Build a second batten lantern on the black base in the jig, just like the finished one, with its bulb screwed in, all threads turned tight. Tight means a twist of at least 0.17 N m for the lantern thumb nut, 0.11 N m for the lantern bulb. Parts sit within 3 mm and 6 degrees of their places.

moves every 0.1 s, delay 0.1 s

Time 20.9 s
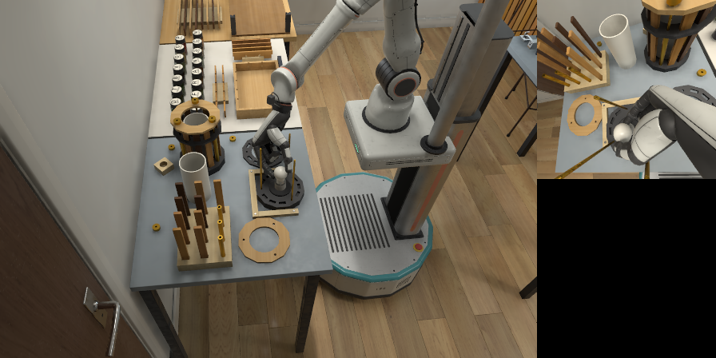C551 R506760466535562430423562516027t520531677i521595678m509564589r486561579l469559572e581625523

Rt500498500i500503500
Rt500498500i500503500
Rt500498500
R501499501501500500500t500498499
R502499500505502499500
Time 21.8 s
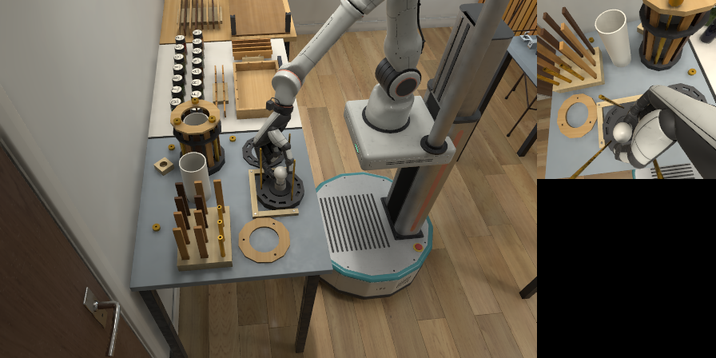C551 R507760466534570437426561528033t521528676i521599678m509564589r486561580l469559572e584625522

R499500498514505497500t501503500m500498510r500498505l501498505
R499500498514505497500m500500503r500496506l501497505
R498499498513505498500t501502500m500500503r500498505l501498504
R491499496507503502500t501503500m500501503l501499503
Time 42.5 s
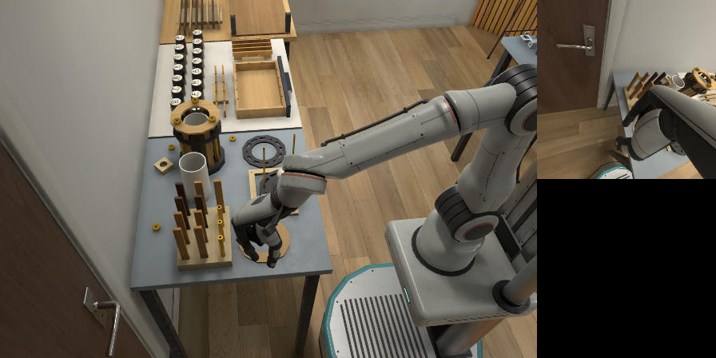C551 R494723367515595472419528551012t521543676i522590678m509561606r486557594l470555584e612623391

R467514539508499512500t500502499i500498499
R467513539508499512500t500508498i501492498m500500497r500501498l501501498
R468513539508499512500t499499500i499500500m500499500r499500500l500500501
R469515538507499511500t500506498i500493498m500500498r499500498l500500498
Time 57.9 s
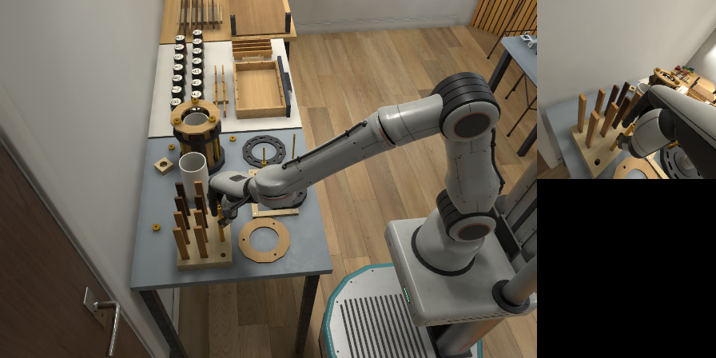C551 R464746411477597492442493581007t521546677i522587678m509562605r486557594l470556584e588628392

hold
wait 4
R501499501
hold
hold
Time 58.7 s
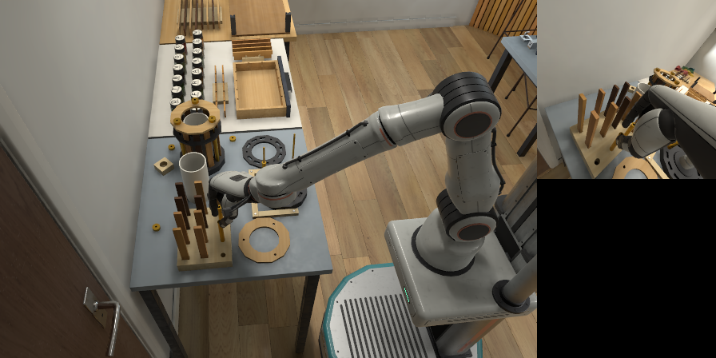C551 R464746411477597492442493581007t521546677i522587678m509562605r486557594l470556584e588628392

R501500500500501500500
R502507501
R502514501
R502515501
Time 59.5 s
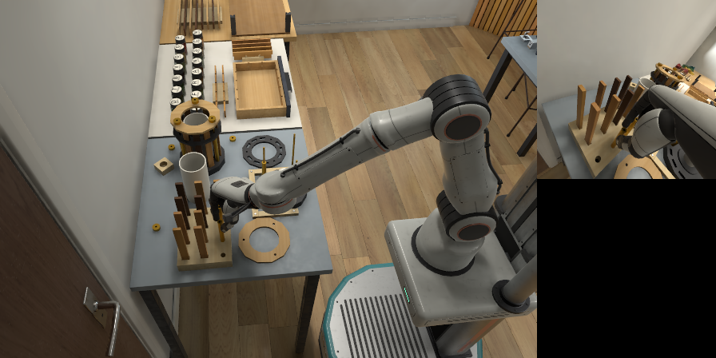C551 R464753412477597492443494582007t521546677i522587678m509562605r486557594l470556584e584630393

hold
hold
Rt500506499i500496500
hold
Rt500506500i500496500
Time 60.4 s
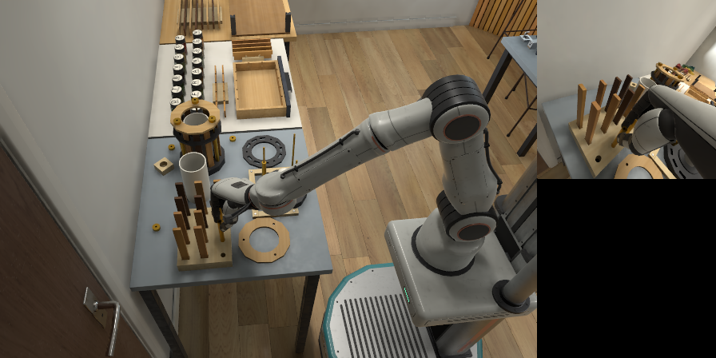C551 R464753412477597492443493582001t521550677i522583678m509562605r486557594l470556584e584630392

Rt502514496i502488496r500500496l501500496
Ri502490496m500500495r500500496l501501496
Ri501489496m500500495r500500496l501501497
Rr500500496l501501497
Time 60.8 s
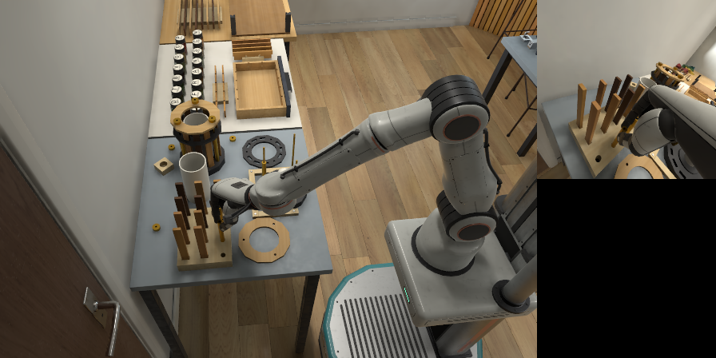C551 R464753412477597492443494582000t521552676i523581677m509561600r486557589l470556579e584630392

Rm500500496r500501496l500501497
Rm500500496r500501496l500501497
R501487501
R501466501m500500496r499501496l500501497
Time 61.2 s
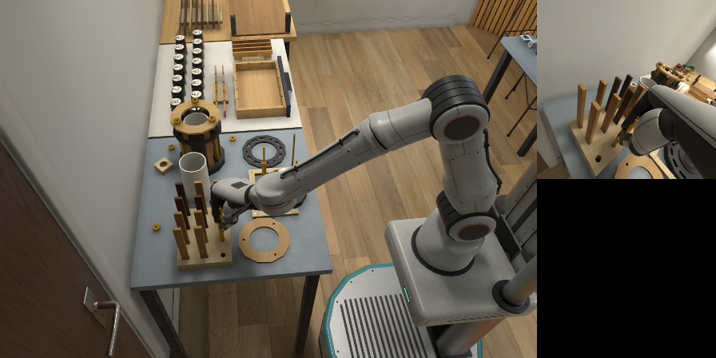C551 R464753412477597492443494582000t521552676i523581677m509562595r486558584l470558576e584630392

R506453506500498500500
R515455516499494499500m500501497r499501497l500501498
R523466526499491499500
R525473530500490500500m500502498r500502499
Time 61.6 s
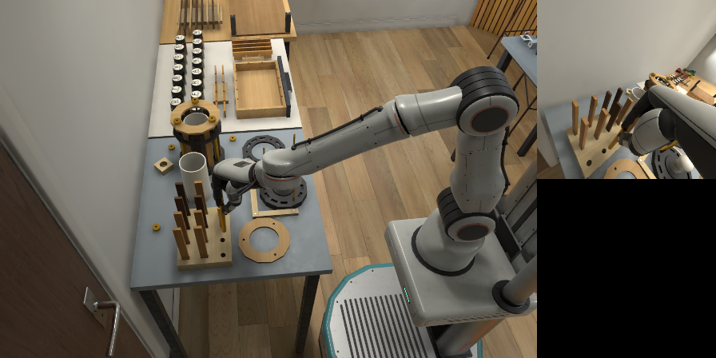C551 R468735416478597490438494579000t521552676i523581677m510562591r486559581l469559573e595626394

R525477530500490500500
R523481526500491500500
R520484523500492500500r499502499
R519484522500493500500
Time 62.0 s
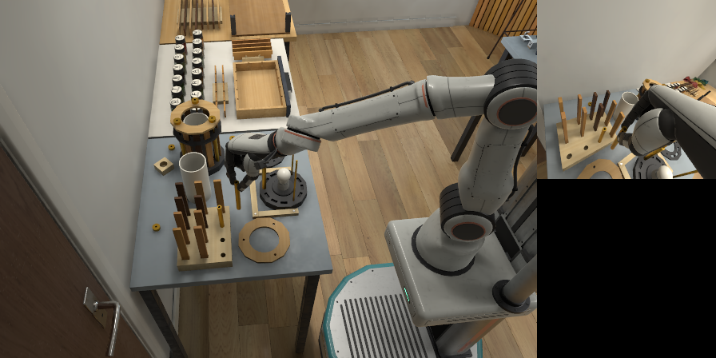C551 R478726428479597487428493569000t521552676i523581677m510564590r486560580l469559573e609623395

R519484522500493500500
R519484522500493499500
R518484521500492499500
R519483522500492500500
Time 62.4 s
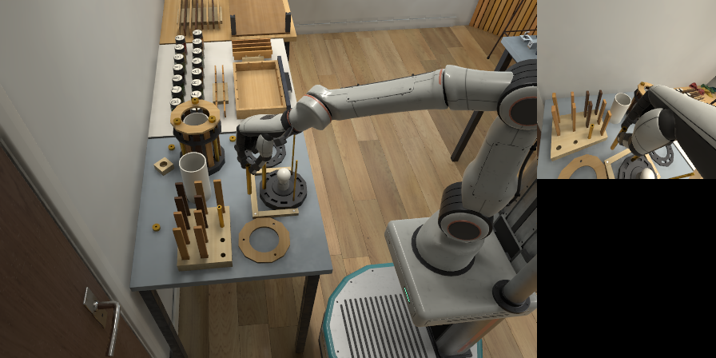C551 R485720438480597485421494561000t521552676i523581677m510564590r485561580l469559573e616622394

R522482525500491500500
R523480526500491500500
R525477530500490500500
R527476533500488499500
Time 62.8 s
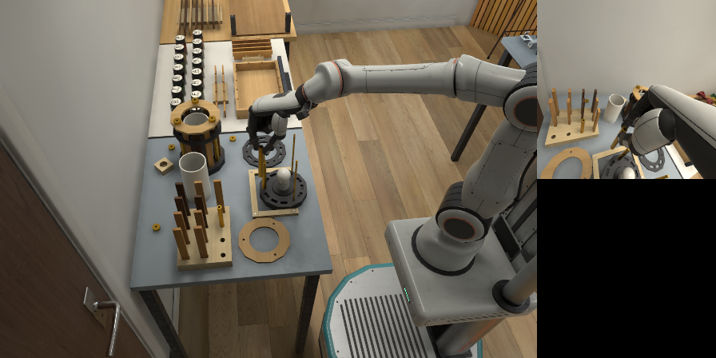C551 R495712450482597482414493551000t521552676i523581677m510564590r485561580l469559573e619622393

R529475535500487499500
R530475536500487499500
R530475535500488499500
R530476535500488499500
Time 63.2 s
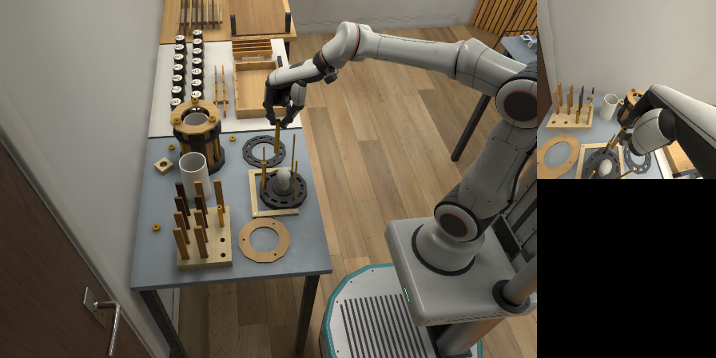C551 R507701465485597480406493534000t521552676i523581677m510564590r485561580l469559573e618622394

R527480531500489499500
R523484526499491499500
R515495517499494498500
R508505509500496498500
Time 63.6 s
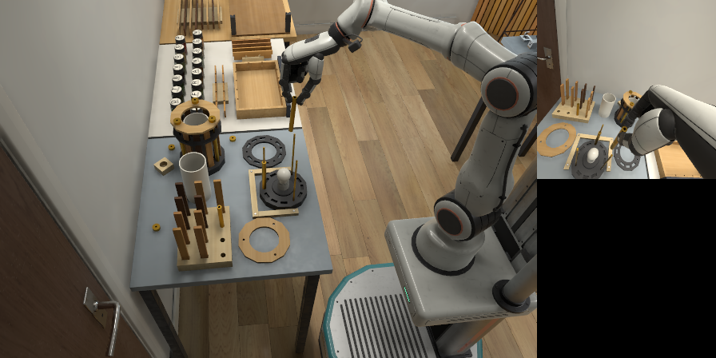C551 R518692478487597478402492520000t521552676i523581677m510564590r485561580l469559573e614623401

R504509503
R502508500
hold
R500501499
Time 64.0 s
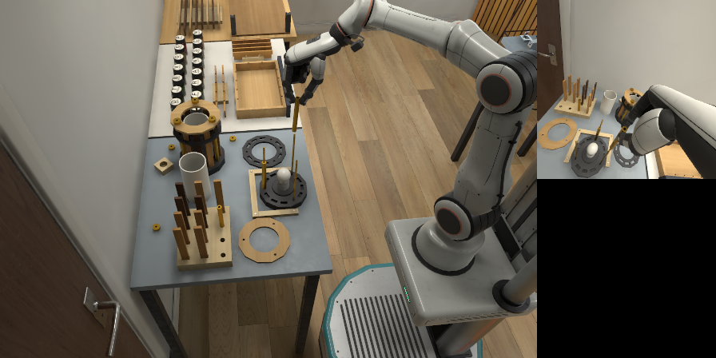C551 R519696480489597478402493517000t521552676i523581677m510564590r485561580l469559573e612623404

hold
hold
hold
hold
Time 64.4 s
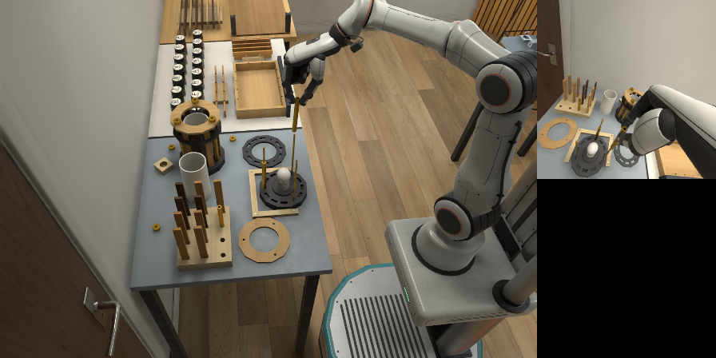C551 R519696480490597478402494517000t521552676i523581677m510564590r485561580l469559573e612623405

hold
hold
hold
hold
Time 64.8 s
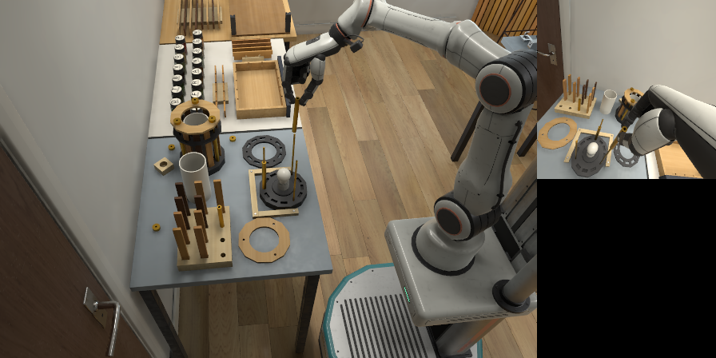C551 R519696480490597478402494517000t521552676i523581677m510564590r485561580l469559573e612623405

hold
R500500499
R500500498
hold
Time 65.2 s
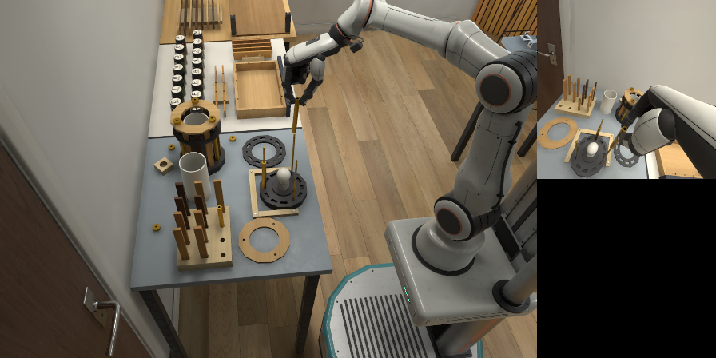C551 R519696479490597478402494517000t521552676i523581677m510564590r485561580l469559573e612623405

hold
hold
R501502499
R502505498
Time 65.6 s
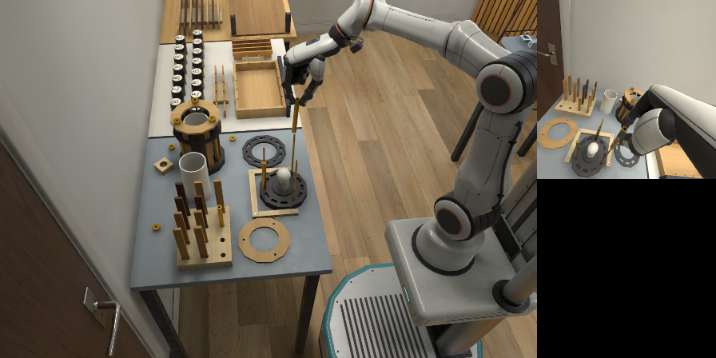C551 R519696479490597478402494517000t521552676i523581677m510564590r485561580l469559573e612623404

Rt503513496i502490497
R501501499
R500502500
R500504500
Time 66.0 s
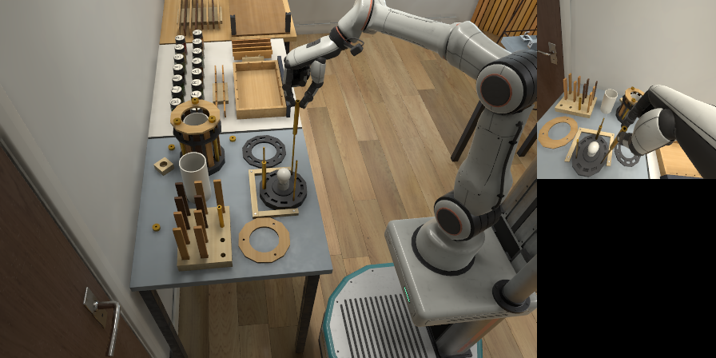C551 R519698479490597478402494517000t521553676i523582678m510564590r485561580l469559573e612623404

R500504499
R501504499
hold
hold
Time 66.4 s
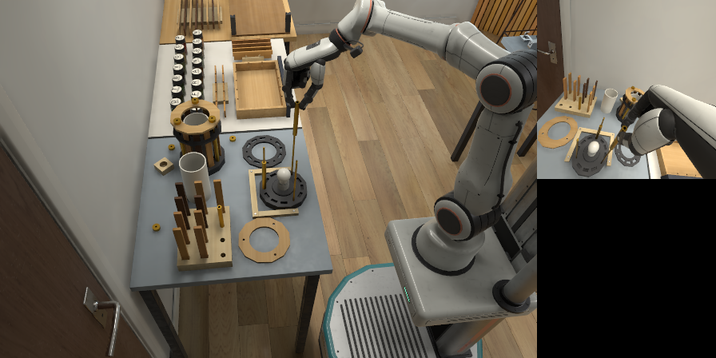C551 R519699479489597478402493517000t522553676i523582678m510564590r485561580l469559573e612623404

hold
R500499499
R500495499
R500493499
R500493499
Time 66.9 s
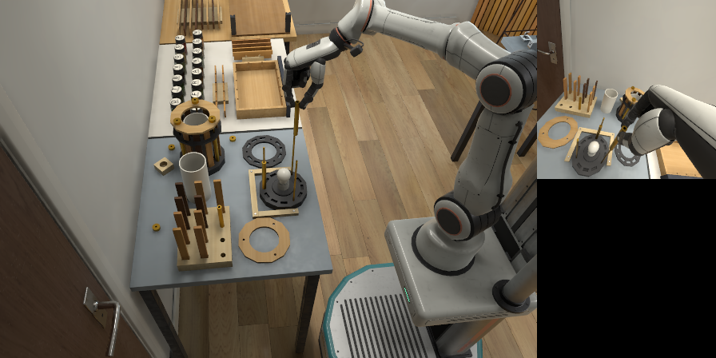C551 R519698479490597478402494517000t522553676i523582678m510564590r485561580l469559573e612623404

R500495499
hold
hold
hold
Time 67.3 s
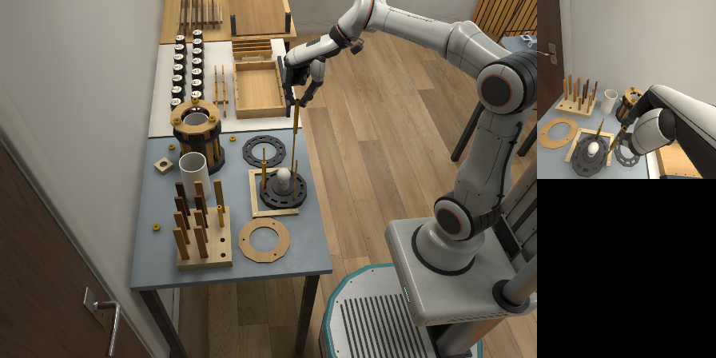C551 R519697479490597478402494517000t522553676i523582678m510564590r485561580l469559573e612623404

hold
hold
hold
R500501500
R499503501
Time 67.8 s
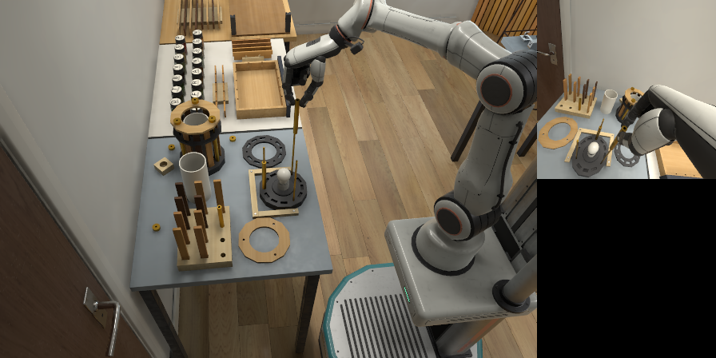C551 R519697479490597478402494517000t522553676i523582678m510564590r485561580l469559573e612623404

R499503501
R500502500
R501502499
R501503499
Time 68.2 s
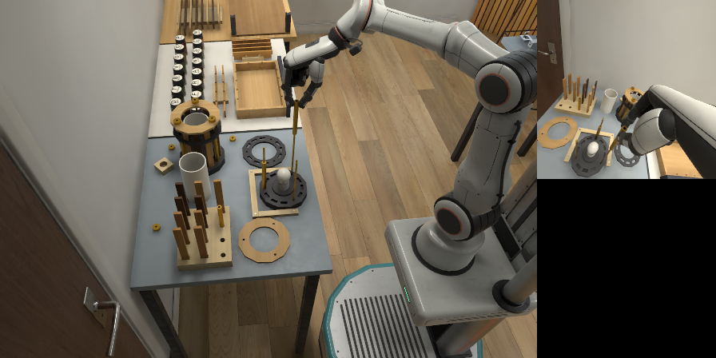C551 R519698479490597478402494517000t522553676i523582678m510564590r485561580l469559573e612623405

R500503499
R500503499
R500502499
hold
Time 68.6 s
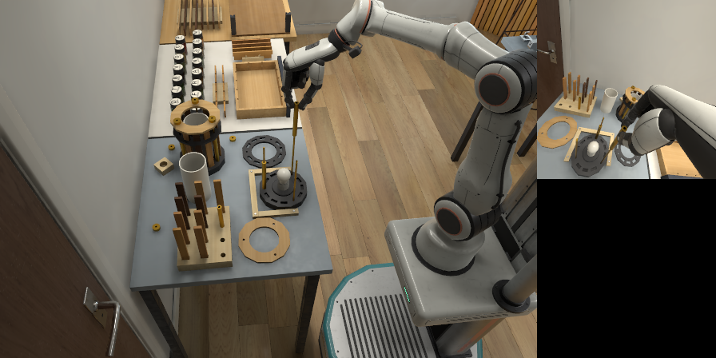C551 R519700479490597478402494517000t522553676i523582678m510564590r485561580l469559573e612623405

hold
hold
R501522500499500501500
R501546501
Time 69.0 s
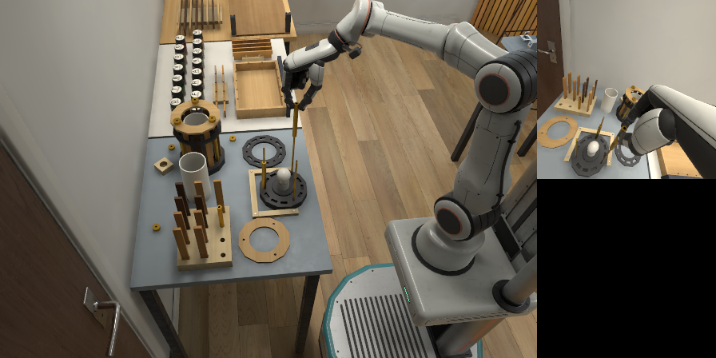C551 R519701479489597478402493517000t522553676i523582678m510564590r485561580l469559573e612624405

R501558501
R501555500
R501554499500500500500
R501552499
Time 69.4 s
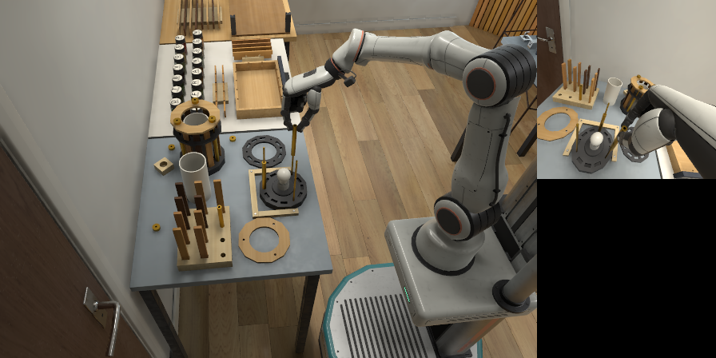C551 R519725479489597476402493517000t522553676i523582678m510564590r485561580l469559573e608625411

R501546499
R501536499
R501524499
R501517499
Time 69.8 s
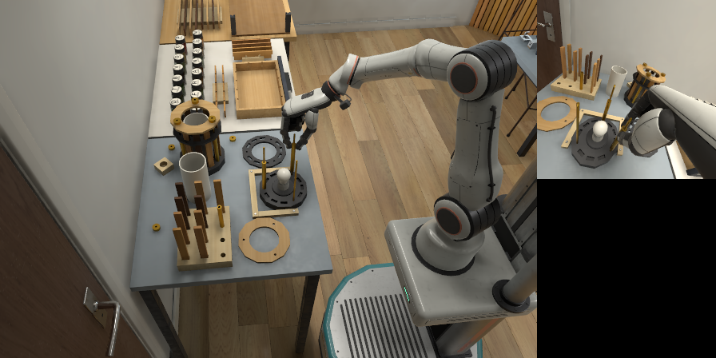C551 R519742479490596476402494517000t522553676i523582678m510564590r485561580l469559573e604628419

R501511499
R500507499t502508497i501491497
R500503499t500503499i500497499
Rt500499500i500501500l500500501
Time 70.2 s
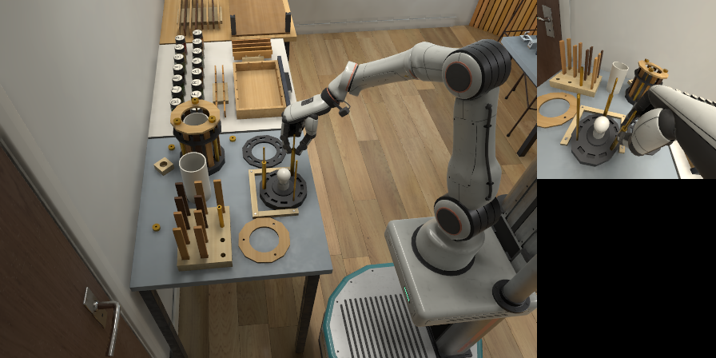C551 R519749479489596476402494517000t522553676i523582678m510564590r485561580l469559573e602629421

Rt500499500i500502500l500500501
Rt500498500i500502500l501500500
Rt500498500i500502500l501500500
Rt500498500i499502500
Ri500501500
Rt500498500i499501500m500500503r500499502l500499502
Rt500497500m500498509r501497508l502496505
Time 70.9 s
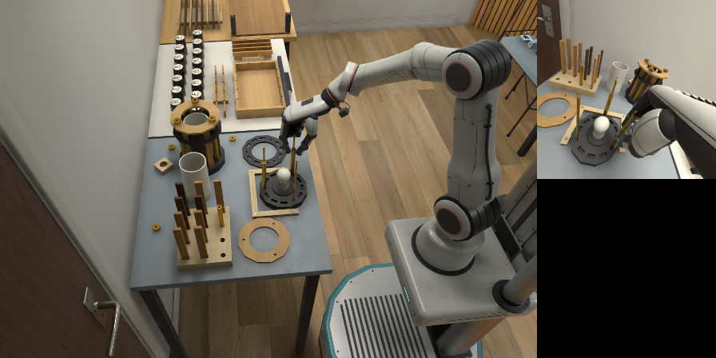C551 R519749479489597476402493517004t521549676i523586678m510564589r485561580l469559573e602629421

Ri499501500m499499507r500498505l501497507
Rt500498501m499496507r500498509l501499504
Rm499498506r500499507l500500502
R501495499l501500502
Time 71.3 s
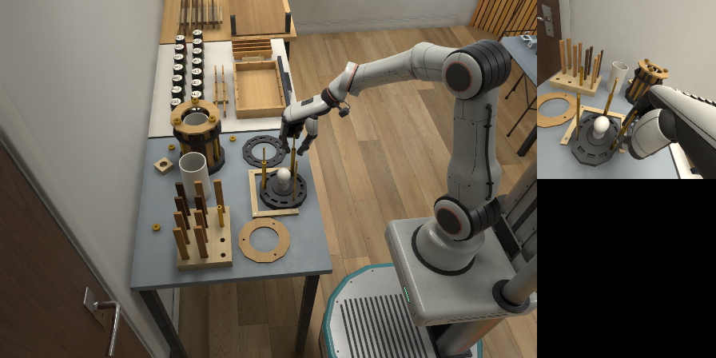C551 R519749479489597476402494517007t521547676i522587678m509562597r486559586l469556579e602629421

R501476499r500500503l501500502
R500455500m500501503r500500502l501500502
R500445500l500500503
R500445498m499501502
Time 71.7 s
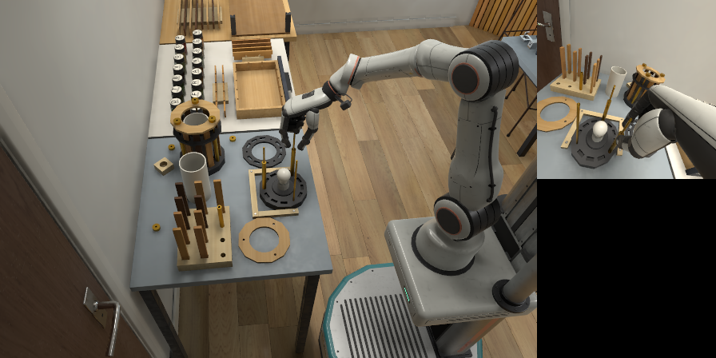C551 R519739479489597476402493517006t521546677i522587678m509560603r486558593l470556581e605627417

R495454493499504500500i501500500m499501502l500500502
R489467488499510501500l501500501
R484481483499515501500
R482492480499517501500
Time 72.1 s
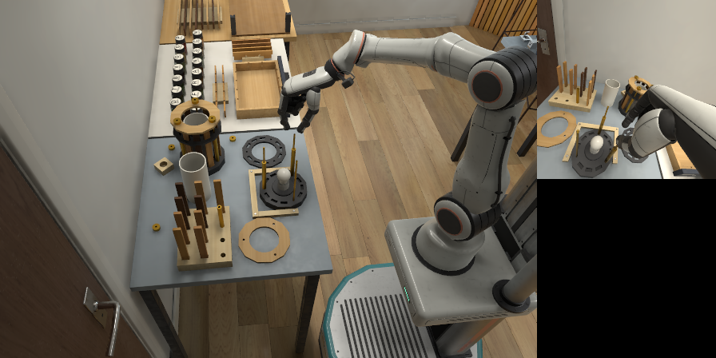C551 R518721478487596477403493522007t521546677i523587678m508561605r486558594l469556584e610624406

R480496479499518502500
R480496479499519503500
R481496479500518502500
R482496480500517501500
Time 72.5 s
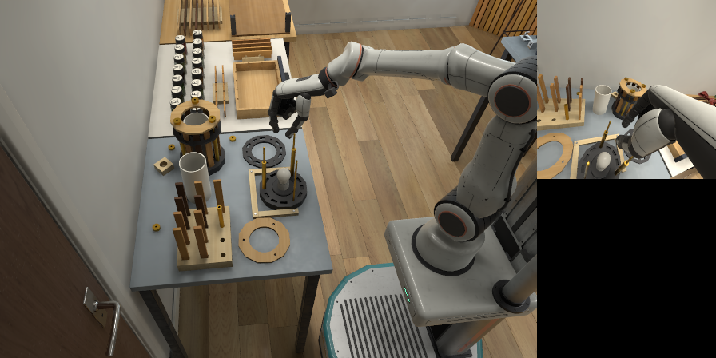C551 R508717469479596480414492550007t521546677i523587678m508562606r486558594l470556584e616622396

R484497483500515502500
R487497486500512502500
R489498488500510501500
R489497488500510501500
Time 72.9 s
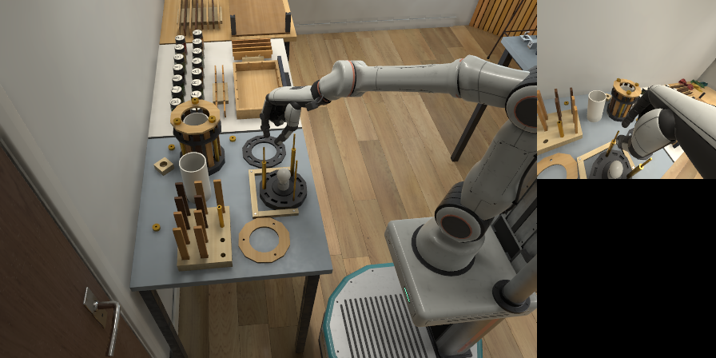C551 R501716462473595484427490568007t521546677i523587678m508562606r486558594l470556584e621622391

R490499489499509501500
R490500489499509501500
R490500489499509501500
R490499489500509501500
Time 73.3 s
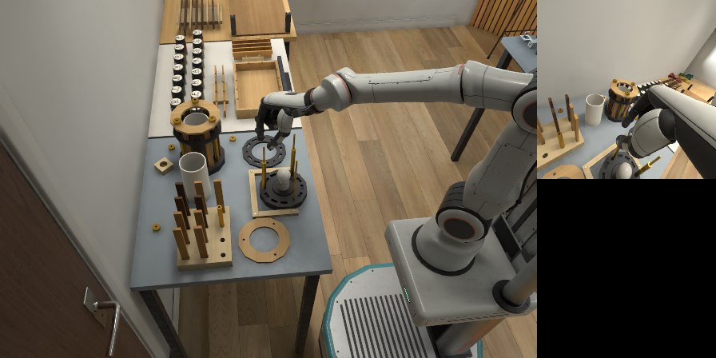C551 R496715457470595488438490577007t521546677i523587678m508562606r486558594l470556584e622622391

R490500490500510501500m499500500
R489502489499510501500
R489504488499510501500
R488505487500512501500
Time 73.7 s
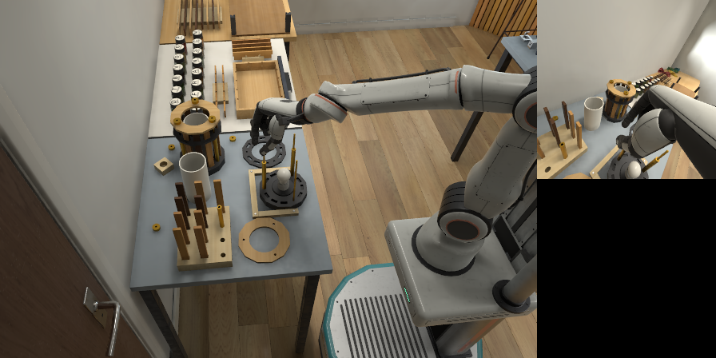C551 R491716452467594491449490586007t521546677i523587678m507561606r486558594l470556584e622622391

R484507484500515501500m499500500
R481509481499517502500i501500500
R479512479499518502500m499500500
R479514479499518502500m499500500
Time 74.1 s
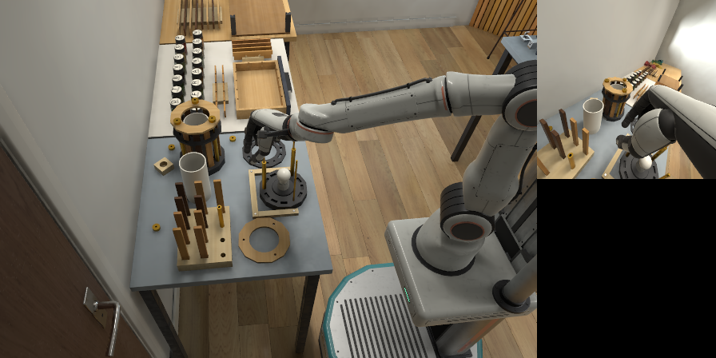C551 R485719445464593498469490595007t521546677i524587678m507562606r486558594l470556584e615622394

R479515479499518502500i501501500m499500500
R479516478498518501500i500501500m499500500
R479516479498518501500i500501500
R479516479499519501500m499500500
